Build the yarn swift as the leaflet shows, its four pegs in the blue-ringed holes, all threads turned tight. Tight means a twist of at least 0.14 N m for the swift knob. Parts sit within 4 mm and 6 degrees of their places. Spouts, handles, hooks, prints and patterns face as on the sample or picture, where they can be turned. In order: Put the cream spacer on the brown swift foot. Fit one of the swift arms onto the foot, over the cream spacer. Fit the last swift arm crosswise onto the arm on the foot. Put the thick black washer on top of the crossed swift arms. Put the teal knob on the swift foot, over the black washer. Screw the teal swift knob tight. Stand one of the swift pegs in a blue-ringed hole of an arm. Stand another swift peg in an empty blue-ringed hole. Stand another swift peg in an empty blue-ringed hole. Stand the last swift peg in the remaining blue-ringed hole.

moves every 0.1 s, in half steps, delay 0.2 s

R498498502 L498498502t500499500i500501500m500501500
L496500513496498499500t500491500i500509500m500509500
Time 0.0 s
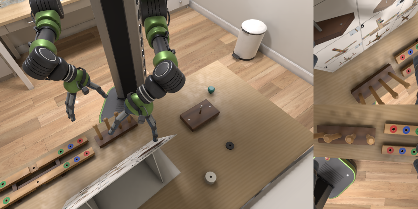C554 R431660366509598483427495431126t500425646i512574647m488574647e391606448 L476659334477591465403475501126t500575645i512426647m488426647e494610440

L491504530491498495500t500488500i500512500m500512500
L485512559485494492500t500489500i500511500m500511500
L478520587476492490500t500489500i500511500m500511500
L473526608469488487500t500489500i500511500m500511500
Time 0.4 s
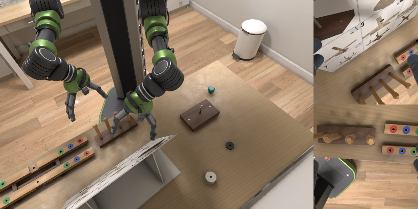C554 R431660366509598484427495431126t500425646i512574647m488574647e391606448 L475660338479589461403477500109t500564646i512438647m488438647e493613446

L471528618467488485500t500489500i500511500m500511500
L469528623465488483500t500489500i500511500m500511500
L468530625465490483500t500489500i500511500m500511500
L468532625463490484500t500489500i500511500m500511500
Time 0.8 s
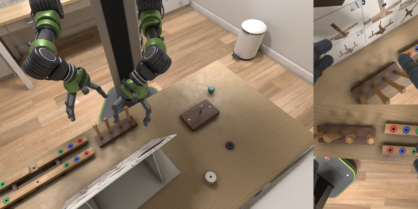C554 R431660367509598484427495431126t500425646i512574647m488574647e391606448 L471664356489582444401485497082t500550646i512451647m488451647e488620474

L470532624463492484500t500499500i500500499m500500499
L471530620465492483500t500490498i500508499m500508499
L474528616467494483500t500496500i500504500m500504500
L480524599473494484500t500495500i500505500m500505500
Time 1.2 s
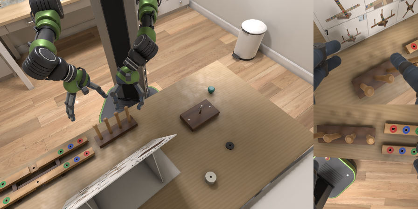C554 R430660366509598484427495431126t500425646i512574647m488574647e391606447 L466669376500569428400493494065t500541646i512459646m488459646e489618503

L486520575478496487500t500490498i500508499m500508499
L491512546t500478494i500517497m500517497
L496506523t500502500i500500501m500500501
Li500494501m500494501
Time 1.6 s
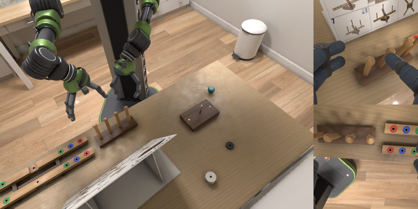C554 R430660367509598484427495431126t500425646i512574647m488574647e391606447 L463673390507558419400500492040t500527643i512470645m488470645e496614516

hold
Lt500505501
hold
hold
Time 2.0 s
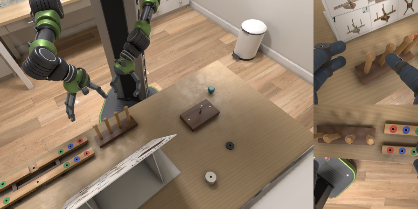C554 R430660366509598484427495431126t500425646i512574647m488574647e391606447 L463673390507558419400500492055t500536645i512465646m488465646e497613517

hold
L496498503
hold
hold
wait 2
